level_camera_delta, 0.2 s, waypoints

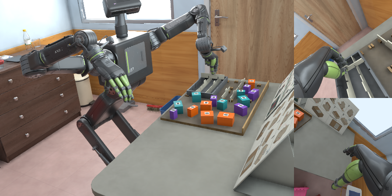R -145 407 964, 0 100 0, 80 0 -60, 96, tips 15 -12 123, 21 106 124, 4 106 125, -13 107 122, -28 104 102. L 318 574 1551, 2 100 5, -50 5 -86, 0, tips 15 -40 124, 23 -54 125, 6 -54 125, -10 -43 56, -22 -41 51. Camera 658, -4 41 91, 100 10 0

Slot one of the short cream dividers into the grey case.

R500500500 L499506499500500500500t501491497i499505498m500505498r500500500l500500500
